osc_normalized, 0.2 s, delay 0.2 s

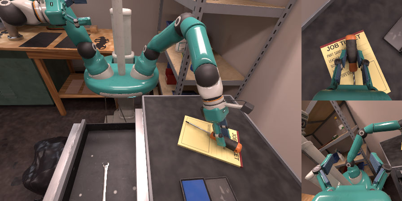R 317 -80 536, -24 97 6, 84 24 -48, 96. L 681 391 232, 44 37 -82, 64 -77 0, 30. Camera 945 83 638, -75 12 -65, 9 99 7

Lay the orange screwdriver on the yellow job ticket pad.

[0.000, 0.000, 0.000, 0.000, 0.000, 0.000, -1.00, 0.000, 0.000, 0.000, 0.000, 0.000, 0.000, -0.24]
